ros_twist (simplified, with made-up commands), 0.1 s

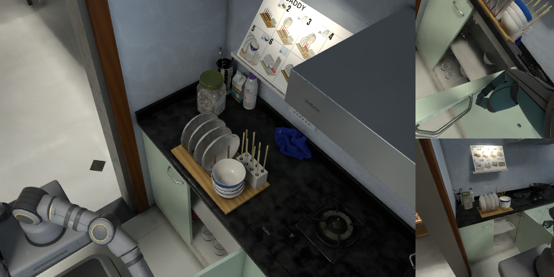R 368 -423 742, 9 3 -100, 93 34 10, 0, tips 12 35 104, 15 43 105, 5 37 57. Base. Camera 115 -931 2323, 37 52 -77, 82 -58 0

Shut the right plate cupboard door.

twist: {linear: {x: 0.095, y: 0.193, z: -0.004}, angular: {x: 0.20, y: -0.35, z: -0.23}}
gripper: {position: 0.000}
thumb: {thumb_x: 0.000, thumb_y: 0.000, thumb_z: 0.000}
index: {index_x: 0.000, index_y: 0.000, index_z: 0.000}
middle: {middle_x: 0.000, middle_y: 0.000, middle_z: 0.000}
cmd_vel: {linear: {x: 0.000, y: 0.000}, angular: {z: 0.00}}
